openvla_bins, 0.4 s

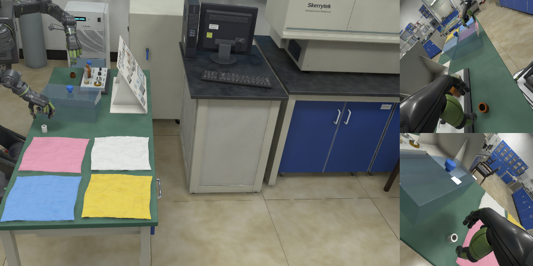R -724 -80 1884, -9 84 54, 97 -5 25, 50, tips 15 14 124, 24 79 125, 6 79 125, -10 40 66, -22 39 59. L -735 -420 2366, -9 84 54, -42 -52 74, 50, tips 15 -15 125, 24 -79 125, 6 -79 126, -10 -41 65, -21 -39 59. Base. Camera 1918, 9 -83 -55

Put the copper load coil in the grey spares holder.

128 128 128 128 128 128 132 128 128 128 128 128 128 128 128 128 128 128 128 128 128 128 122 141 137 128 128 127 132 128 128 128 128 128 128 128 128 128 128 128 128 128 128 128 128 128 128
